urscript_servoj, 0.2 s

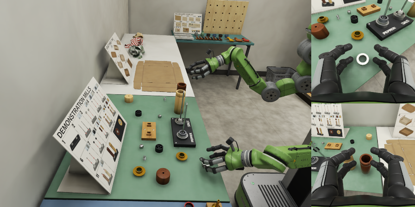R joints 16 -8 54 89 45 -88 101, 658 -277 1015, 90 7 -44, 8 -100 0, 35, tips 18 -26 147, 18 25 146, -18 26 147, -18 -26 147. L joints 19 -13 63 52 72 -81 55, 652 210 844, 69 -50 -53, -58 -81 0, 50, tips 18 33 146, 18 -33 146, -18 -33 147, -18 34 146. Torso joints 603. Base. Camera 910 823 1480, -4 -85 -52, -100 2 5
servoj([0.2734, -0.1315, 0.9428, 1.5557, 0.7821, -1.5325, 1.7643]) # right
rq_move(185) # right
set_thumb([0.018, -0.026, 0.147]) # right
set_index([0.018, 0.025, 0.146]) # right
set_middle([-0.018, 0.026, 0.147]) # right
set_ring([-0.018, -0.026, 0.147]) # right
servoj([0.3332, -0.2271, 1.1034, 0.9157, 1.2482, -1.4207, 0.9526]) # left
rq_move(154) # left
set_thumb([0.018, 0.033, 0.146]) # left
set_index([0.018, -0.033, 0.146]) # left
set_middle([-0.018, -0.033, 0.147]) # left
set_ring([-0.018, 0.034, 0.146]) # left
set_torso([0.603])
set_base([0.000, 0.000, 0.0000])

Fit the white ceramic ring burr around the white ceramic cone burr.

set_ring([-0.018, -0.025, 0.147]) # right
servoj([0.3202, -0.2057, 1.0710, 0.8985, 1.2360, -1.3814, 0.9235]) # left
rq_move(195) # left
set_thumb([0.018, 0.022, 0.146]) # left
set_index([0.018, -0.021, 0.146]) # left
set_middle([-0.018, -0.021, 0.147]) # left
set_ring([-0.018, 0.023, 0.146]) # left
